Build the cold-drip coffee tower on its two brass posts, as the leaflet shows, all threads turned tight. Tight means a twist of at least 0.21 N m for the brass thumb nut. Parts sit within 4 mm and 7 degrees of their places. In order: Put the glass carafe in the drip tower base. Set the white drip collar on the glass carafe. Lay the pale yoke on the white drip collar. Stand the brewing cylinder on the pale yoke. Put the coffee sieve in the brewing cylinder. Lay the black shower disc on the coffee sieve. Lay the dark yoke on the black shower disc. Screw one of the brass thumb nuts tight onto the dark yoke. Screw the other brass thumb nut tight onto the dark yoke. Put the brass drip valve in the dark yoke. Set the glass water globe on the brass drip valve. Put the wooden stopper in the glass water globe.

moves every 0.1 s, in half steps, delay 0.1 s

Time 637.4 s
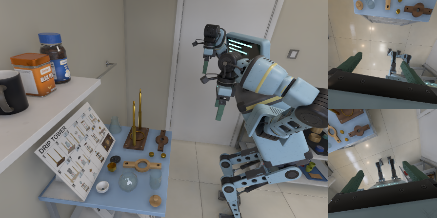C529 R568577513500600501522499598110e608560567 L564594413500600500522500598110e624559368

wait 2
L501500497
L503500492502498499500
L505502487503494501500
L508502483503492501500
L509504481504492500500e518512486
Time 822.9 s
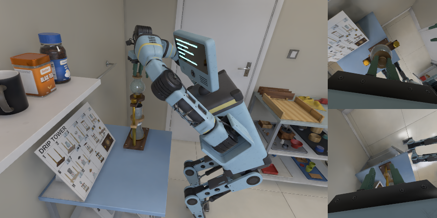C529 R486604541500600501595500470041e540579587 L469582483484597516576501565023e508567415

L500500500
hold
hold
hold
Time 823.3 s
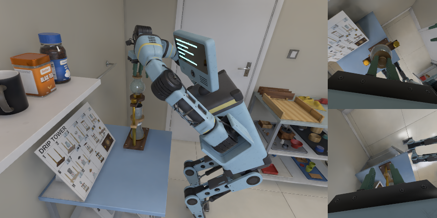C529 R486604541500600501595500470041e540579587 L469582483485598516576501565023e508567415

L500500500500500500513
hold
hold
hold
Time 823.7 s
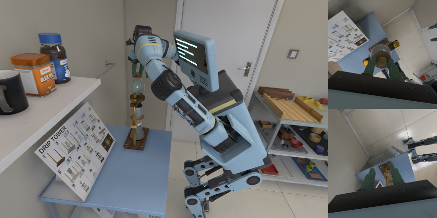C529 R486604541500600501595500470041e540579587 L469582483485597516576501565036e508567415

L501494497
L504478494
L513466481
L530464458
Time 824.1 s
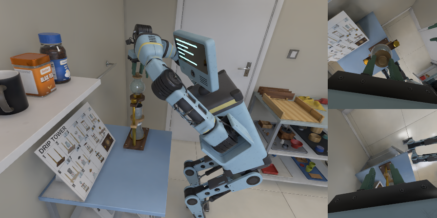C529 R486604541500600501595500470041e540579587 L469579482485597516576501566036e508567415

L542468437501500502511
L549482423
L552496420499500498523e504496406
L551508418e506504401
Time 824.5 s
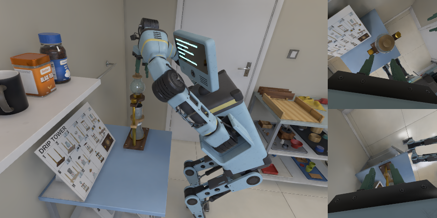C529 R486604541500600501595500470041e540579587 L477573470484597517576502566047e509564402

L548516417499500498509e506512405
L545520419e508518411
L540520427
L533516446
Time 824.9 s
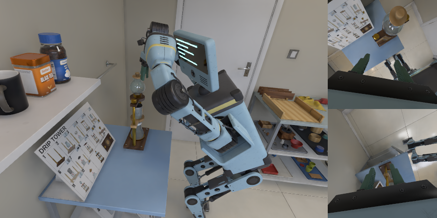C529 R486604541500600501595500470041e540579587 L488576452484597516575501566070e511566381

L521510464
hold
L501502497500500500500
hold
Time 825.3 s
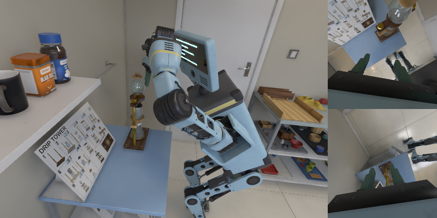C529 R486604541500600501595500470041e540579587 L493578443485597517576501566070e512569372

L500500500
hold
hold
hold
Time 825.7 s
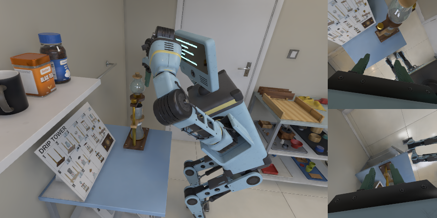C529 R486604541500600501595500470041e540579587 L493578443484597517576501566070e512569372

hold
hold
hold
hold
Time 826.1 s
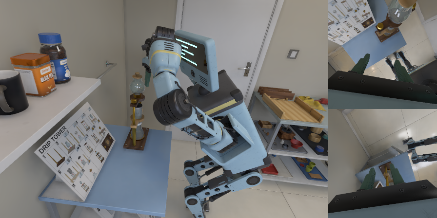C529 R486604541500600501595500470041e540579587 L493578443484597517576501566070e512569372

hold
hold
hold
hold
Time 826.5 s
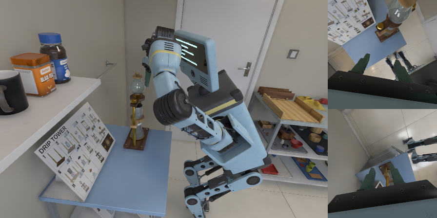C529 R486604541500600501595500470041e540579587 L493578443484597517576501566070e512569372

hold
hold
hold
hold
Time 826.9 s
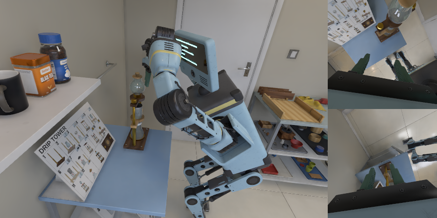C529 R486604541500600501595500470041e540579587 L493578443484597517576501566070e512569372

done
